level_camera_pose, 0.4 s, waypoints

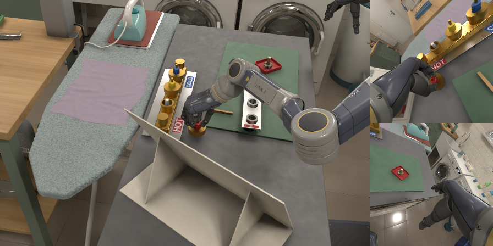R 561 692 1293, 0 100 0, -67 0 74, 96, tips 15 -12 123, 21 106 124, 4 106 125, -13 107 122, -28 104 102. L 65 840 932, 0 100 0, 99 0 -17, 15, tips 15 -31 124, 24 -61 125, 6 -60 125, -10 -40 61, -21 -39 55. Base. Camera 893, 2 67 74, 100 -3 0
R640673573500600500433500574096t500500500i500500500m500500500r500500500l500500500 L516710483500600500599500483015t500500500i500500500m500500500r500500500l500500500 B500500500

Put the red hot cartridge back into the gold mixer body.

L515694484500600500599500486000t502482495i498509497m500507497r500499497l500499497
